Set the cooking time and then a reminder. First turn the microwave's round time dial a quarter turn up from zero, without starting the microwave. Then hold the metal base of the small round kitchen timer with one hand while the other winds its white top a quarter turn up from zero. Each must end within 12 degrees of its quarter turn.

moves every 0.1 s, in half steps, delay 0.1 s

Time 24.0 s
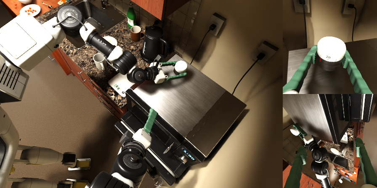C563 R501650296514573566435557450124e450615189 L556679381590526534535503406059e429623399

L507532507
L500524497
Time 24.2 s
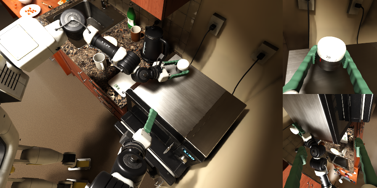C563 R501650296514574566435557450124e450615189 L559682384589526536538500407059e430625397

L499512496
L499504499
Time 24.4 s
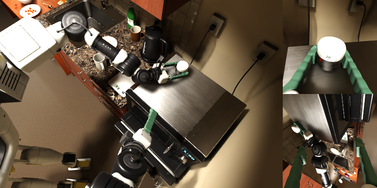C563 R501650296514574566435557450124e450615189 L559686384589526537538500407059e431626396

hold
hold
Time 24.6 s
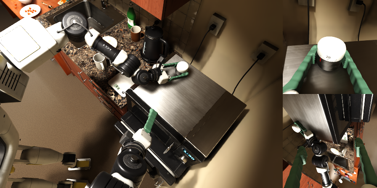C563 R501650296514573566435557450124e450615189 L559686384589526537538500407059e431627396

L500500500500500500531
hold
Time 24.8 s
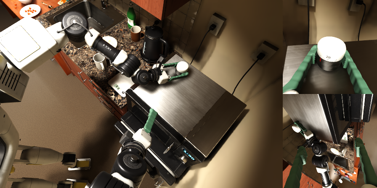C563 R501650296514573566435557450124e450615189 L559686384589526537538500407059e431627396

hold
hold
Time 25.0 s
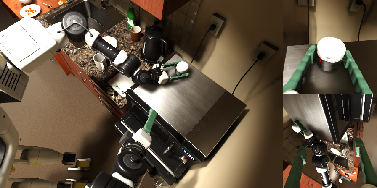C563 R501650296514573566435557450124e450615189 L559686384589526537538500407075e431627396

hold
hold
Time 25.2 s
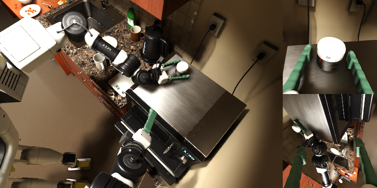C563 R501650296514573566435557450124e450615189 L559686384589526537538500407090e431627396

L496500499
L480492491
L463482486
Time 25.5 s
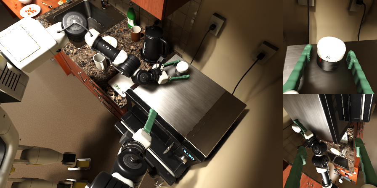C563 R501650296514573566435557450124e450615189 L559686384589526536538500407090e431627396

L448466478e477470522
L439454476500500500514e474464522
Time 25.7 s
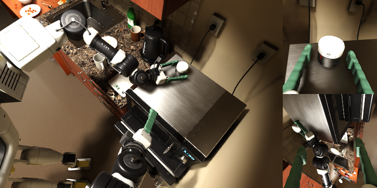C563 R501650296513573566435557450124e450615189 L555685382589526536538500407090e429625398

L439444476e470472527
L442442476501500501527e472478525
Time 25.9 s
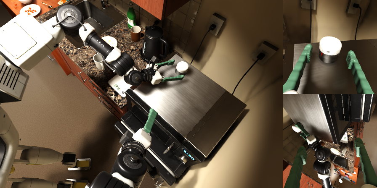C563 R501650296513573567435557450124e450615189 L548680380590526536538500407090e427621401

L446438477e477474517
L451436478499498501517e489464506
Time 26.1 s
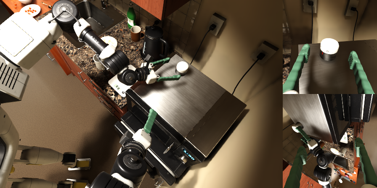C563 R501650296514573567435557450124e450615189 L541672376590526536537501407114e422617405

L458446483e494474500
L469454486500498500500
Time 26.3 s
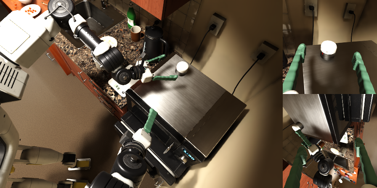C563 R501650296513574566435557450124e450615189 L536667375590526536537500407124e421615405

L483476494
hold
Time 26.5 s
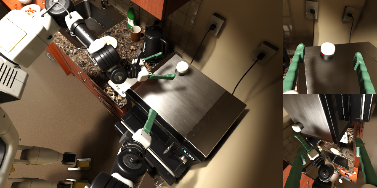C563 R501650296513573567435557450124e450615189 L533662373589526536537500407124e421613405

hold
hold
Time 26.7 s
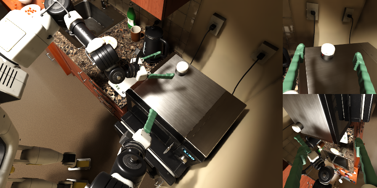C563 R501650296514573566435557450124e450615189 L532661373589526536538500407124e421613405

hold
hold
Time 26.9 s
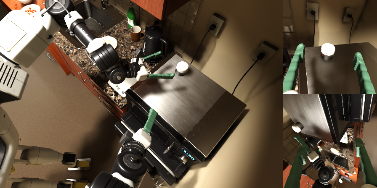C563 R501650296514574566435557450124e450615189 L532661373589526537538500407124e421613405

hold
hold
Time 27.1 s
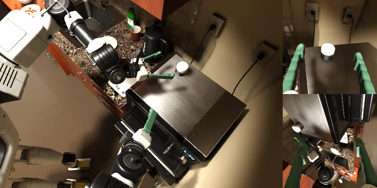C563 R501650296514573566435557450124e450615189 L532661373589526537538500407124e421613405

hold
hold
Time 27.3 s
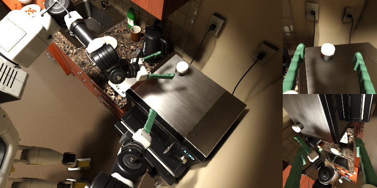C563 R501650296514573566435557450124e450615189 L532661373589526537538500407124e421613405

hold
hold
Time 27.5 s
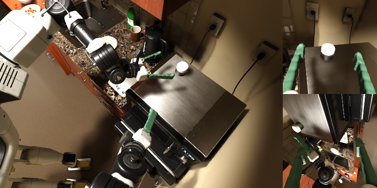C563 R501650296514573566435557450124e450615189 L532661373589526537538500407124e421613405

hold
hold
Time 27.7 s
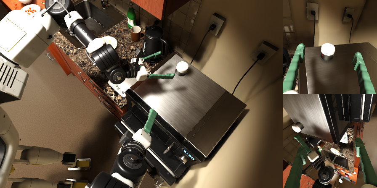C563 R501650296514573566435557450124e450615189 L532661373589526537538500408124e421613405

done
